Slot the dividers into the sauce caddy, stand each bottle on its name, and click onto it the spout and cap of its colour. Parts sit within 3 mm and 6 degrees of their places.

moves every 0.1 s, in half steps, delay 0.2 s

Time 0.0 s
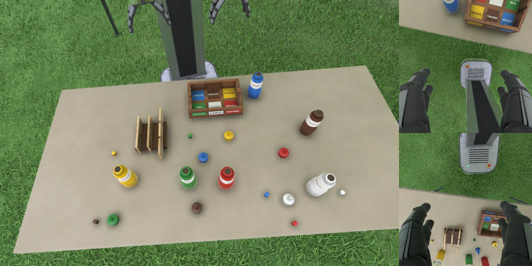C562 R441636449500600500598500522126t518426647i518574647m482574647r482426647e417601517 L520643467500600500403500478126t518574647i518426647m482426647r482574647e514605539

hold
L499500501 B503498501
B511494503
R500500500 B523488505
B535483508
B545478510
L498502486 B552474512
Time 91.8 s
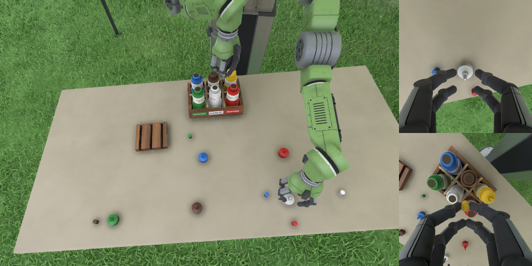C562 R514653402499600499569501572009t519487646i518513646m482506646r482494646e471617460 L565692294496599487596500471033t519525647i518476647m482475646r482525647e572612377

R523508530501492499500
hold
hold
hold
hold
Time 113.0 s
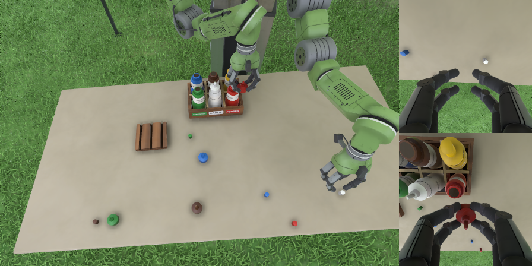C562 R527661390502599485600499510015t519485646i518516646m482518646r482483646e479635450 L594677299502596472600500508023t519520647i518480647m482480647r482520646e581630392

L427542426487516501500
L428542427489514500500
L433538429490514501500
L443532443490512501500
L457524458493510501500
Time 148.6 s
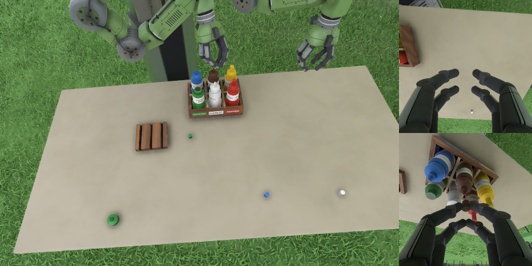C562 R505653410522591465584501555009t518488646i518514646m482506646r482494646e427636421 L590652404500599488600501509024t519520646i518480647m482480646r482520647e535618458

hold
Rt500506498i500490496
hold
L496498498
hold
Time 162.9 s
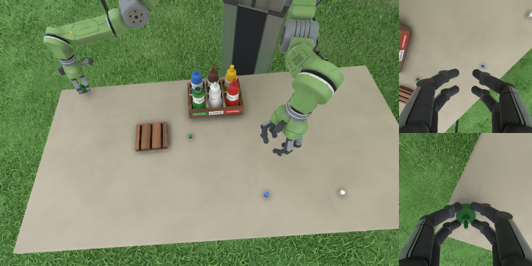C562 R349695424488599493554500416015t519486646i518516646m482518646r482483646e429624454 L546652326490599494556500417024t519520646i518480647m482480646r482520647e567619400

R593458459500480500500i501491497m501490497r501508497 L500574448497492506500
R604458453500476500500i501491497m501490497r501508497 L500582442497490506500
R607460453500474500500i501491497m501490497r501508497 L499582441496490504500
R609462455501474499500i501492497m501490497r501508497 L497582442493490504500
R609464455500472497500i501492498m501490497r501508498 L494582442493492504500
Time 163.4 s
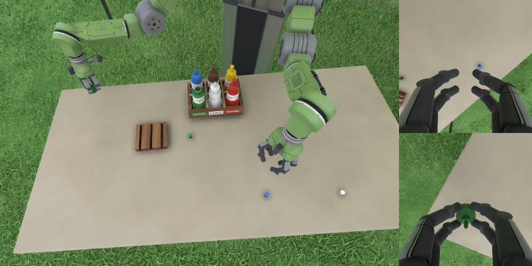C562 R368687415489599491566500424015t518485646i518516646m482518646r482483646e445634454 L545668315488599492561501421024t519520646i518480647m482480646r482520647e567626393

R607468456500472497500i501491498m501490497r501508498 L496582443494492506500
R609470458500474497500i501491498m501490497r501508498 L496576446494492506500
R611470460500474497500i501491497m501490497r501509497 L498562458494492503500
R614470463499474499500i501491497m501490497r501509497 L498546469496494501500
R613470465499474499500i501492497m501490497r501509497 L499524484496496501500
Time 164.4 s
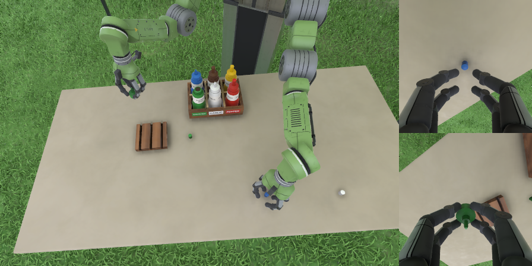C562 R424671394493599488592501460015t518485647i518516647m482518646r482483646e472639457 L544695295485598486569500428024t519520646i518480647m482480646r482520647e566629380

R616466492499476499500i501492497m501490497r501509497
R616464506500474497500i501491497m501490497r501509497 L501498501
R616468514500472497500i501491497m501490496r501509497
R616474514501472499500i501492497m501490496r501509497
R614486516501474499500i501492497m501490496r501509497
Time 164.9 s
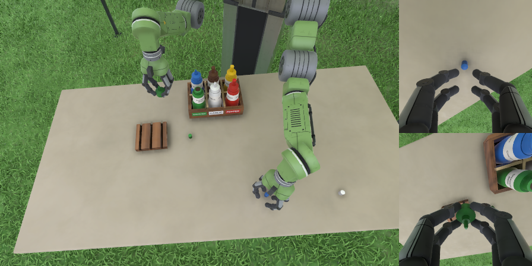C562 R453663390497599486598501481015t518485647i518516646m482518647r482483646e481635462 L544695295485598486569500428024t519520646i518480647m482480646r482520647e566630380

R611498516500476497500i501492497m501490497r501509497
R594508515500480497500i501492497m501490497r501509497
R570512513499486499500i501492497m501490497r501509497
R538508508499492499500i501492497m501490497r501509497
Ri501492497m501490497r501509497e500464517
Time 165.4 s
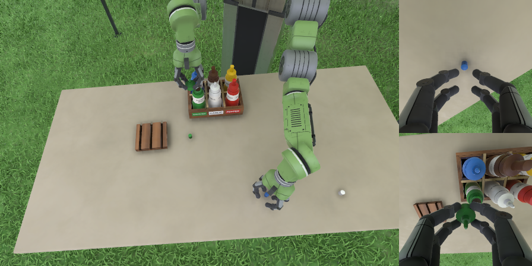C562 R481660393500599486600501503015t518485647i518516646m482518646r482483646e486634470 L544695295485598486569500428024t519520646i518480647m482480646r482520647e566630380

Ri501492497m501490497r501509497
Ri501492497m501490496r501509497
Ri501492497m501490496r501509497
Ri501492497m501490496r501509497e500460514
R498500504i501492497m501490497r501509497
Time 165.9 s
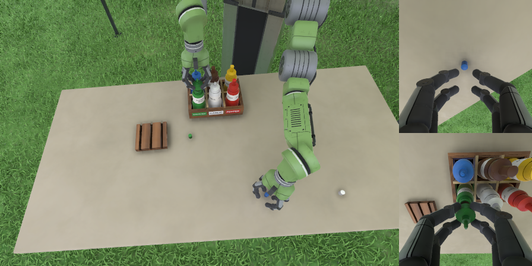C562 R486661394501599486600500506015t518485647i518516646m482518646r482483646e486635471 L544695295485598486569500428024t519520646i518480647m482480646r482520647e566630380

Ri501492497m501490497r501509497
R498500504i501492497m501490497r501509497
Ri501492497m501490497r501509497
Ri501492497m501490497r501509497e500460514
Ri501492497m501490496r501509497e500460514
Ri501492497m501490496r501509497
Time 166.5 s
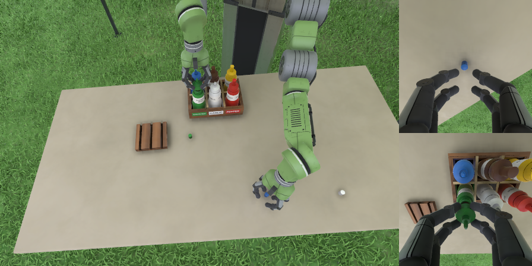C562 R486661394501599486600500506015t518485647i518516646m482518646r482483646e486636471 L544695295485598486569500428024t519520646i518480647m482480646r482520647e566630380

Ri501492497m501490496r501509497
R500504503i501492497m501490497r501509497
R500514506503500500500i502492497m501490497r501509497
R498522507i502492497m501490497r501509497
R500524506i502492497m502490497r502509497e498506507
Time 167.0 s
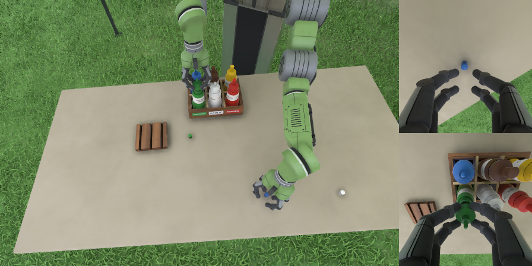C562 R486662394501599486600500506015t518485647i518516646m482517646r482483646e486636471 L544695295485598486569500428024t519520646i518480647m482480646r482520647e566630380

R500522503i502492498m502490497r502509497e500504508
R500520503i502492498m502490497r502509497e501504507
R498518504t500503499i501496499m501495499r501505499e501508504
R500512503t500499500i500500499m500499500r500500501e501506501
R500506503i500501500m500501500r500499500e500506497 L498506504e499498499
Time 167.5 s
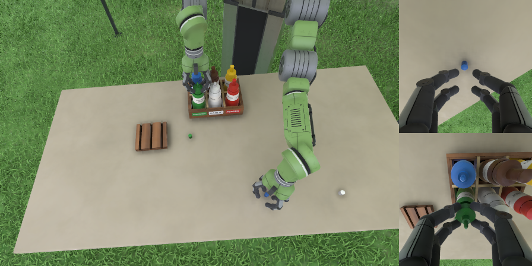C562 R486668395501599487600500506015t518485647i518517647m482518646r482483646e486637473 L544695295485598486569500428024t519520646i518480647m482480646r482520647e566630380

Rt500498500i500501500m500502500r500498500 L497522506
R500500503t500498500i500502500m500503500 L497530506t500496500i500505500m500504500r500495500
R500498503t500497500i500503500m500503500r500497500 L497522503
R500492503t500493500i500507500m500506500r500494500 L499512501t500496500i500505500m500504500r500495500
R500480503r500494500 L500506503t500496500i500505500m500505500r500495500
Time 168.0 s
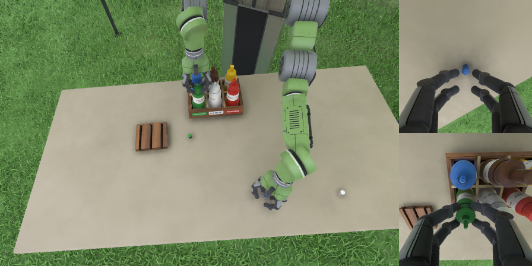C562 R486669395501599487600500506020t518482647i518519646m482520647r482481647e486639473 L544700296485598486569500428020t519518646i518482647m482481646r482518647e565630380

R500472500t500501500i500499500m500499500r500501500 L500502503t500496500i500505500r500495500
R500474494t500508498i500491498m500491498r500509498e500476489 L500500503t500496500i500505500m500505500r500495500e499502499
R500482486t500502500i500498500m500498500r500502500e500478483 Lt500501500i500500499m500505500r500495500e499500496
R502490476t500503500i500496500m500495500r500505500e499484473 L501502501i500500499m500505500r500495500
R502496476t500501500i500499500m500498500r500501500e499488476 L500504503m500505500r500495500e500498497
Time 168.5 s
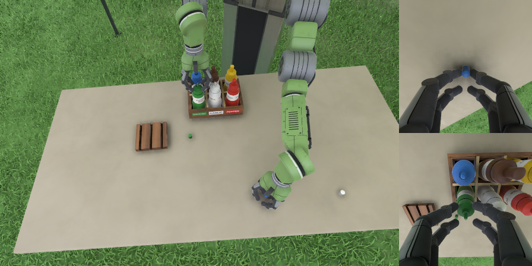C562 R486664394501599487600500506021t518482646i518519646m482520646r482481646e486636472 L543701296485598486569500428011t519514647i518487647m482488646r482511647e565631380

R502502487t500506498i500493498m500492498r500508498e500494489 L499502501m500505500r500495500e500502497
R501508499t500499500i500501500m500500501r500499500e500500500 Lm500505500e500502497
R500516503t500502499i500496499m500496499r500504499 L500496503t500496499i500505499m500504498r500495498
R500524503t500499501i500501501m500502501r500498501 L500486506500502500500t500492497i500510496m500509495r500490494
R498532504t500501500i500498500m500497499r500503500 L495468510t500492497i500511496m500509495r500489494
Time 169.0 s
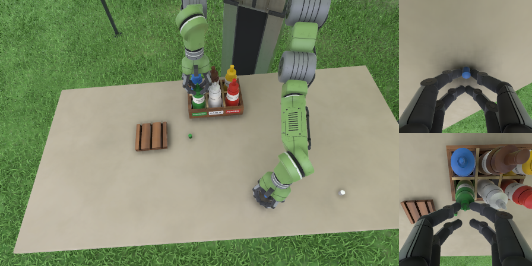C562 R486665390501599487600500506016t518484646i518516645m482516646r482485645e486633469 L543702295485598486569500428013t519516647i518486646m482493647r482506648e565631380

R498536504t500505499i500493499m500493498r500507498 L488452522500506500500
R498536504t500506498i500492499m500492497r500508497 L478444538500508500500m500509496
R497524503t500506499i500493500m500494498r500505498 L466442554501512499500
R496500504t500503500i500498501m500502500r500497500 L457442571501514499500
R496476504t500499501i500503503m500509503r500490503 L453444581503514500500
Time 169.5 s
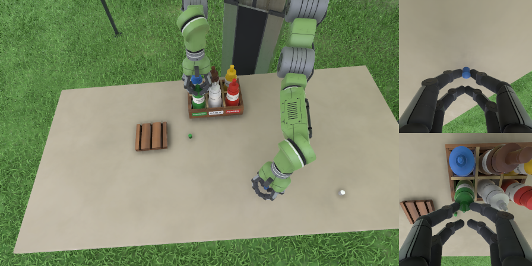C562 R487666390500599487600501506017t518482645i518515644m482509644r482491644e486634468 L541692302484598486566500425009t519514646i518488646m482493646r482505646e565632385

R498454504t500497501i500505502m500511503r500489503 L452444589501514501500
R491442503497504500500m500509502 L451444593500516500500
R479448504500510500500 L452448595500516500500
R456464500500516500500 L451452593503516500500
R436480497500522500500t500499500 L449458592503516500500
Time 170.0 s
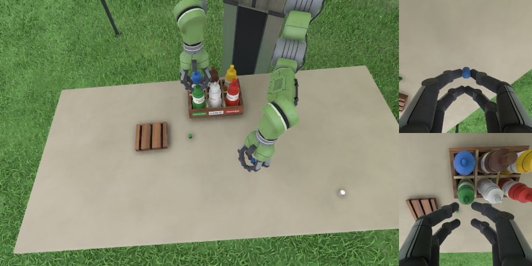C562 R485657390500599488600500504022t518481646i518519646m482519646r482481646e486630467 L528678323483598487555499417009t519514646i518488646m482493646r482505646e564635400

R417498494500526500500 L448460593503516500500
R400510493499528501500 L449460595503516500500
R390518494499530501500 L449458595501516501500
R387520497499530501500 L449456595501518501500
R385522498500530503500 L449456595503518500500
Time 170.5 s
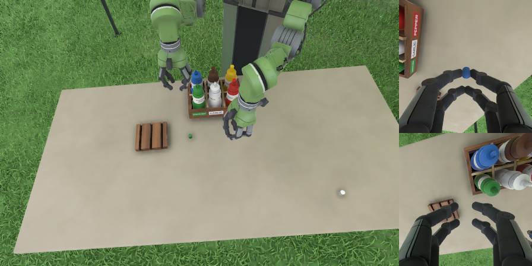C562 R465655388498599488599500483024t518480646i518520646m482520646r482480646e484627464 L516667346481598490544500410009t519514646i518488646m482493646r482505646e564635412

R387522503500530503500 L451456593501516499500
R391514513499530501500 L449460595501516499500
R399506527499530501500 L449460595501516501500
R404498544500530503500 L449464595501518501500
R408492560500532503500 L449470598501518501500
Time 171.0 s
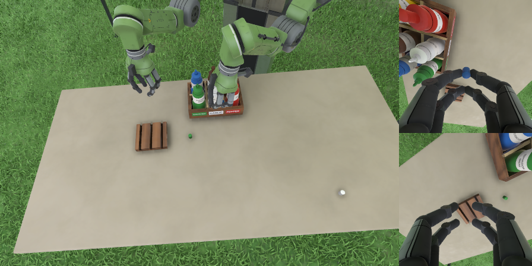C562 R436660389495599488591499458024t518480646i518520646m482520646r482480646e476630457 L503656370481598493530499405009t519514646i518488646m482493646r482505646e565632420

R410486571500532503500 L449478601503518500500
R413484577501534501500 L449486601503516500500
R414482578501534501500 L449496598501516501500
R416480580501534501500 L449508595501516501500
R420480579501534501500 L455514584501514501500
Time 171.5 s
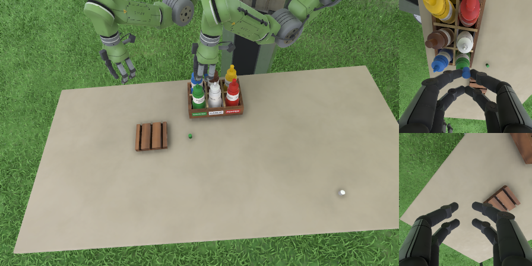C562 R412658406492599490575500434024t518480646i518520646m482520646r482480646e470629458 L489650395480598496516500401009t519514646i518488646m482493646r482505646e563628423

R422480580501534501500 L467518567500512500500
R432484573501532501500 L480514543501508501500
R445486558500526503500 L492508521
R466490537501516501500e494458511 Le513470502
R487494515 Le514468503
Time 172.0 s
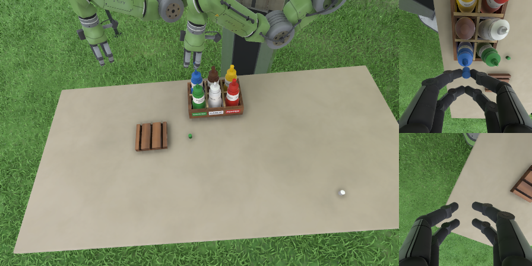C562 R392653426490599493553500415024t518480646i518520646m482520646r482480646e461625461 L480654412479598499506500400009t519514646i518488646m482493646r482505646e558631425

L504498499500500500500
hold
hold
hold
hold
